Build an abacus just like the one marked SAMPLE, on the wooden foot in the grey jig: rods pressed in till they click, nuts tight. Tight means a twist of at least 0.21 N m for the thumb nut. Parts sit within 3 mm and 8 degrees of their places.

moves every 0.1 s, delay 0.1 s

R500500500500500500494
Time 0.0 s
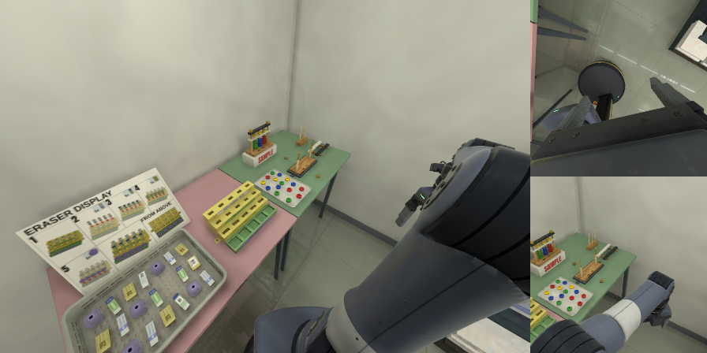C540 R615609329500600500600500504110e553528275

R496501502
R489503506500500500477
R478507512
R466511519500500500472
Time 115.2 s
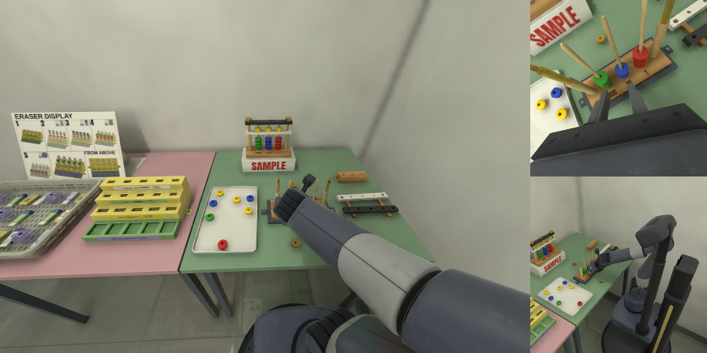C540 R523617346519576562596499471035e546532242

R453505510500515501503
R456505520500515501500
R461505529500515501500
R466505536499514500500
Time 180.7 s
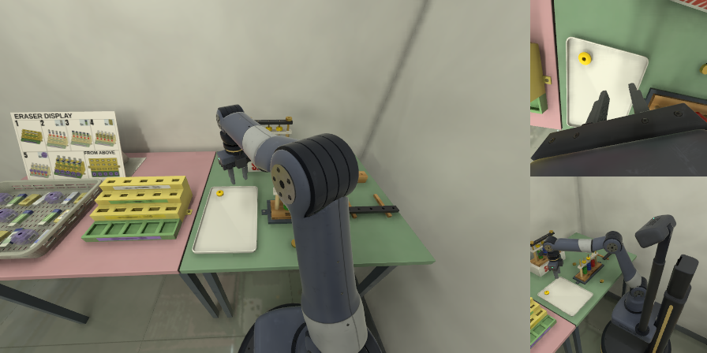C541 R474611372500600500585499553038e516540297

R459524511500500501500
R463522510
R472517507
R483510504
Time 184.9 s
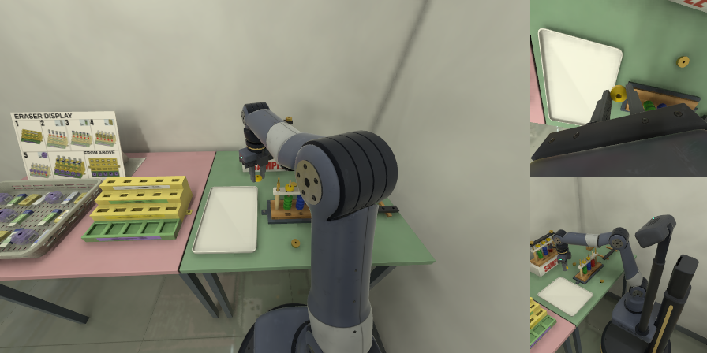C541 R496606371499600500585500553028e524537293

R548478493
R547478492
R548479491
R548482489
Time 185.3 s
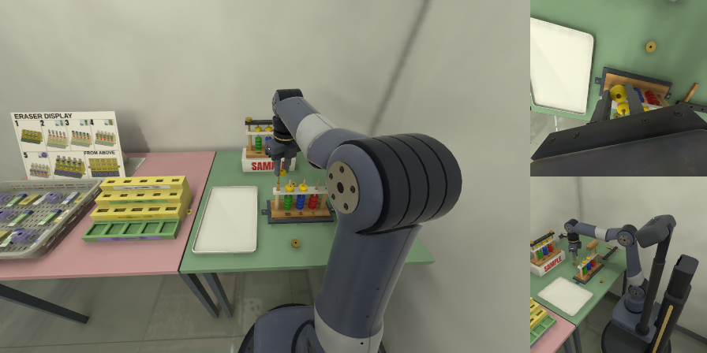C541 R517597367499600500585500553028e532533285

R548485485
R545489481
R540494479
R529498483
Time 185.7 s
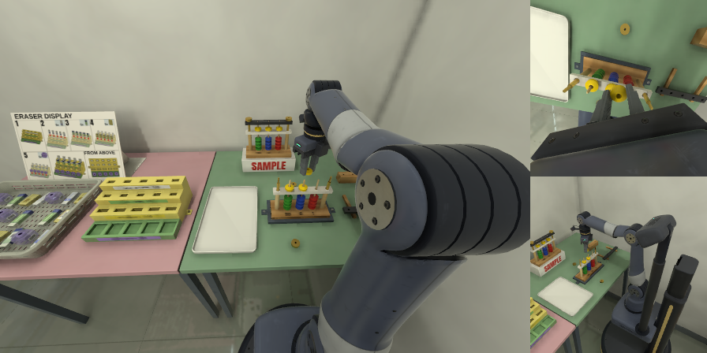C540 R537592362499600500585500553028e537531278

R518500488
R508500494
hold
R500500500
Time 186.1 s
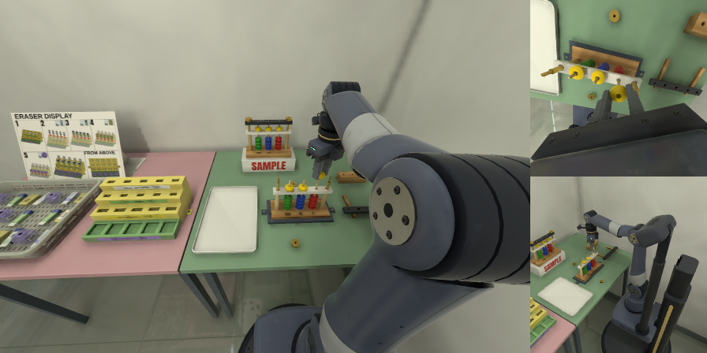C540 R544591358500600500585500553028e538530273

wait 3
R500500500
hold
R500500500
hold
hold
R500505500
R500510500
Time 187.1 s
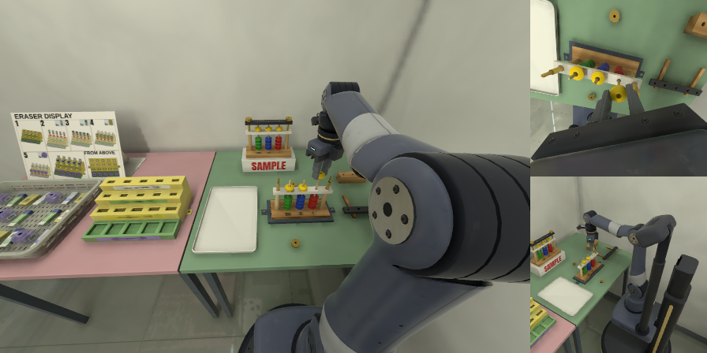C540 R544592358500600500585500553028e538530274

R500513500
R500513500
R500517499
R500520499
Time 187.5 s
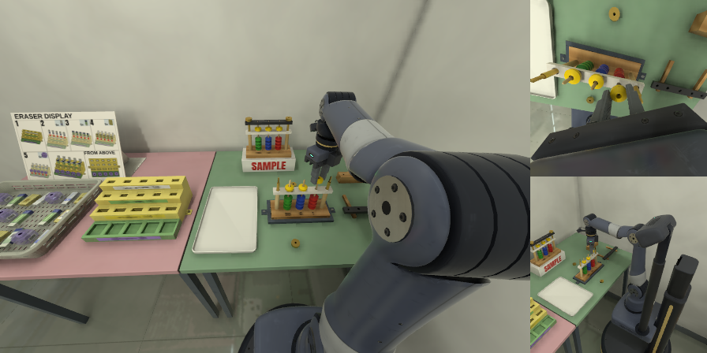C540 R544598358500600500585500553028e538530274

R501518500
R501513500500500500510
R500507500500500500506
hold
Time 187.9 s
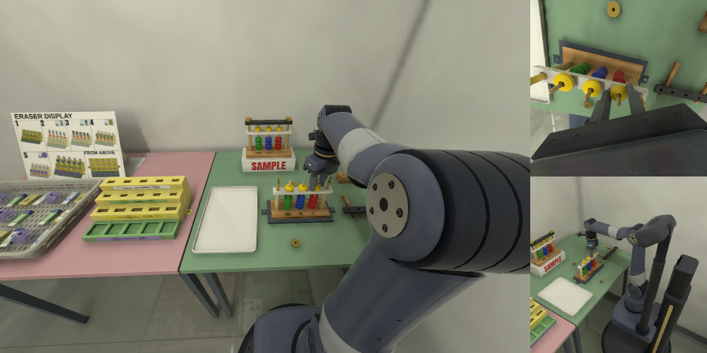C540 R544605358500600500585500553035e538531275

hold
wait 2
R501492499
R501482500
R502471502
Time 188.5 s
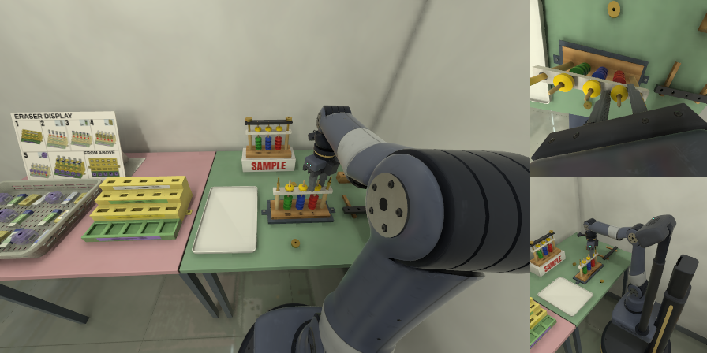C540 R544604358500600500585500553034e538531275

R505463506500498500500
R513465515500492500500
R520474522500485500503
R528489520500482500500
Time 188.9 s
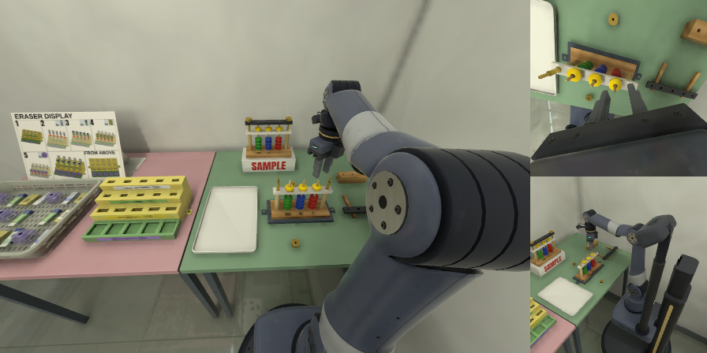C540 R546590362500600500582500557034e539531277

R533503513500481500500
R534513504500481500500
R534520497501480500500
R535525492501481500500
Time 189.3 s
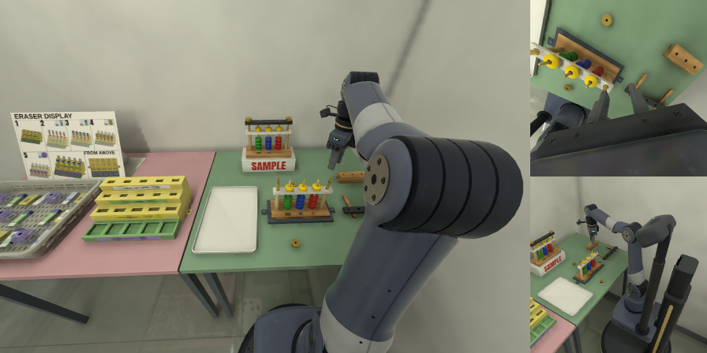C541 R559589366499600500563501578037e542533283

R537529489500481499500
R537531488500481499503
R537530488500481500500
R538531488500481500500
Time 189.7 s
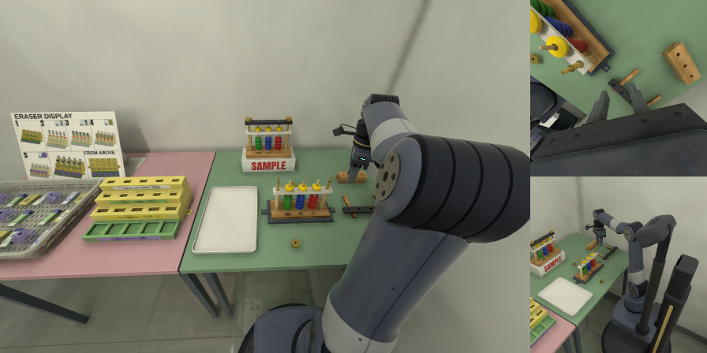C540 R575602363499600500538500593040e546533284

R537530488501481499500
R536529489501481499500
R533527489500483499500
R525520492500487499500
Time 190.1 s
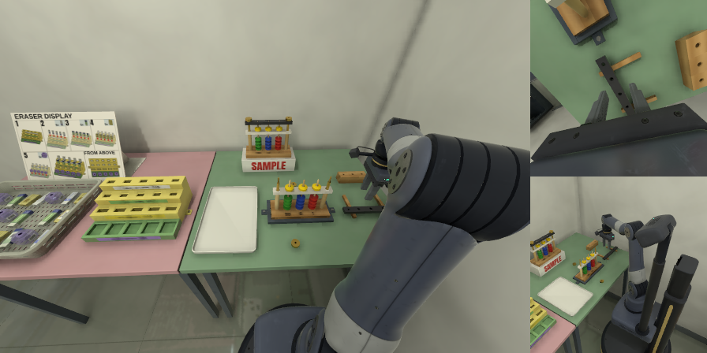C540 R591615358499600501510500599040e552534287

R516512495500492500500
R507505497
hold
R500500499500500499500
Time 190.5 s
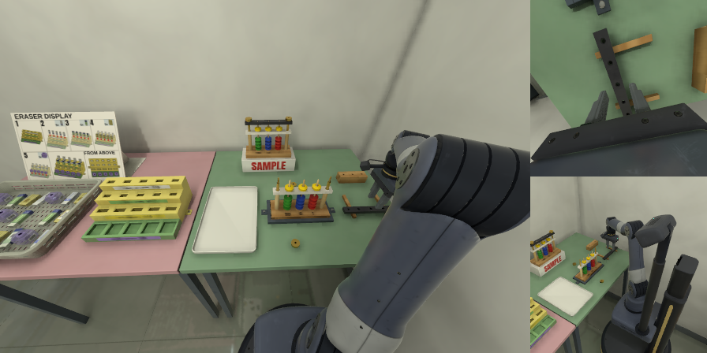C540 R599621356499600500497500600040e555536289

R500500500
R499501500
R499506500
R499513499
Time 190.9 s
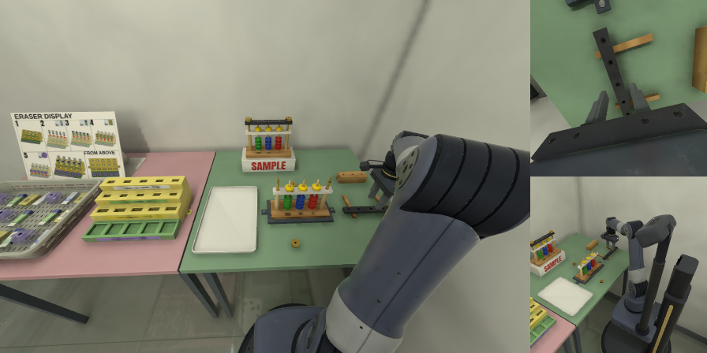C540 R599622356500600500497500600040e555536288

R499521499
R499525499
R499521499
R499513499
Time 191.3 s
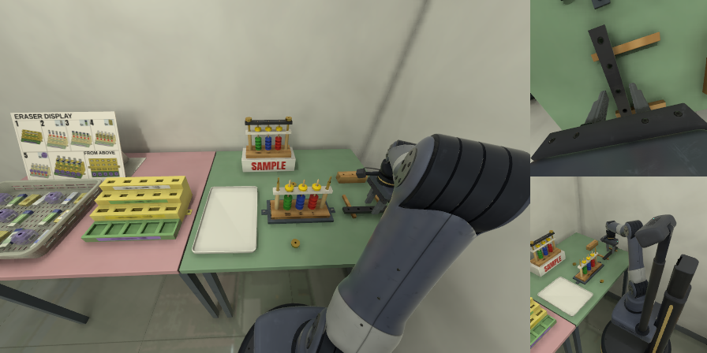C540 R599630356500600500497500600040e557537291

R500506499
hold
hold
R499499500500500500478
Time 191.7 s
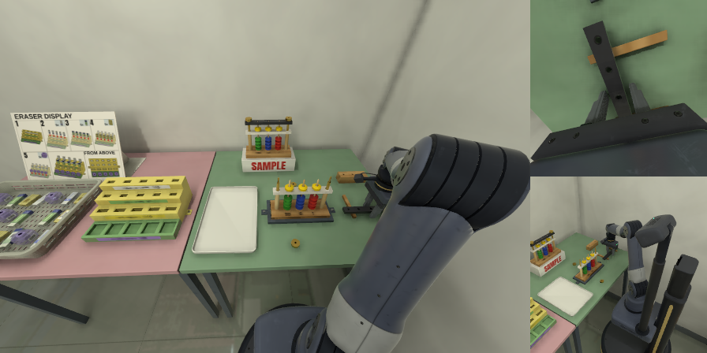C540 R599634355500600500497500600040e557537292

hold
R500500500
hold
hold
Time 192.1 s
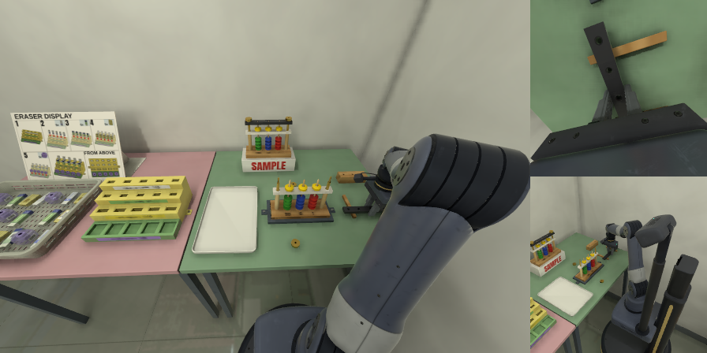C540 R598634356500600500497500600024e557537292

hold
R500500499500500500494
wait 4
R500492500
R499483501
R491474506
R482470513
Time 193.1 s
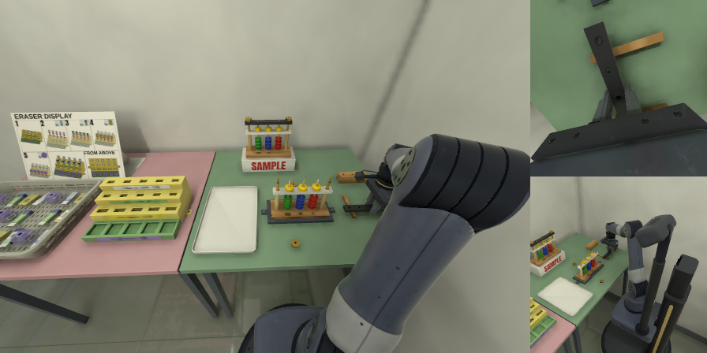C541 R598630354500600500496500600023e556537289

R471471522
R463475528
R459477529
R458477528
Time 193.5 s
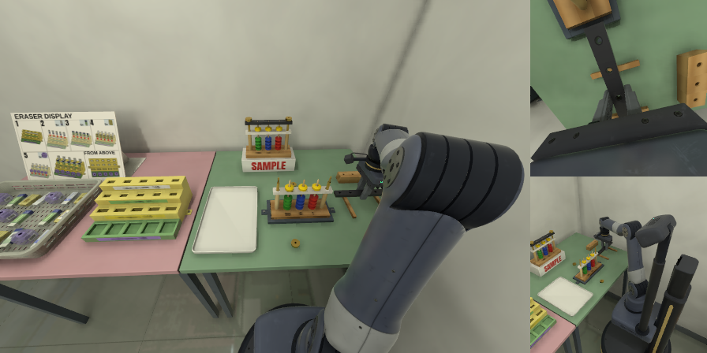C540 R587618365500600500497500600023e552536291

R456476522
R454475514
R452475503
R451475494
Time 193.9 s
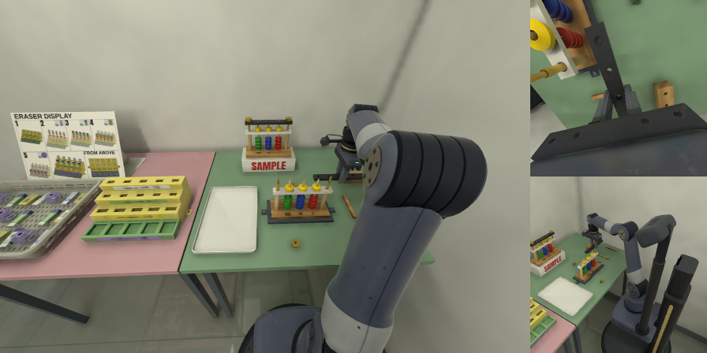C541 R569609372500600500496500600023e546536292

R452476486
R453476480
R455477478
R460480480
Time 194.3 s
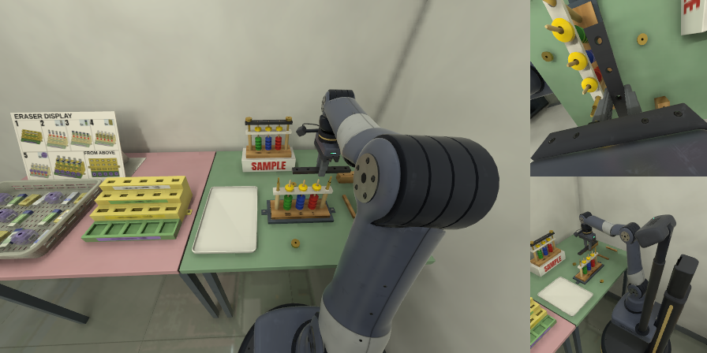C541 R546597368500600500496500600023e539533284

R470485485
R481490491
R491495496
hold
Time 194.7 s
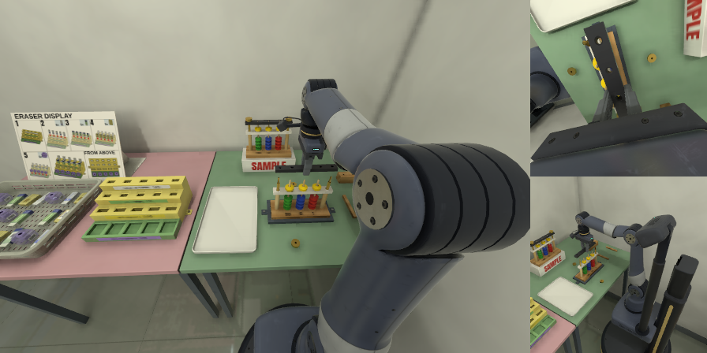C540 R533591363500600500497500600023e537531279

hold
R501500499
R501500498
R501501494
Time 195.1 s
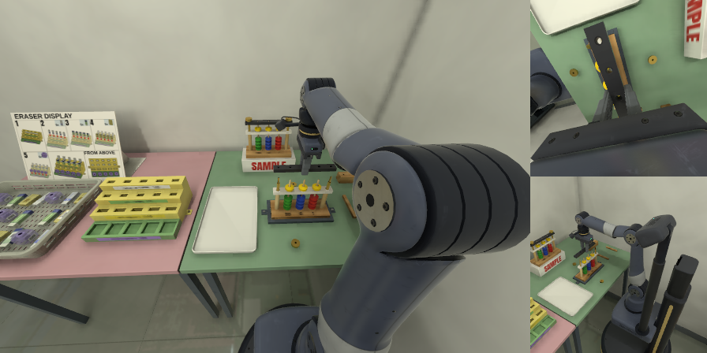C540 R532591363500600500497500600023e537531278

R501502490
R501503488
R501505488
R501507491
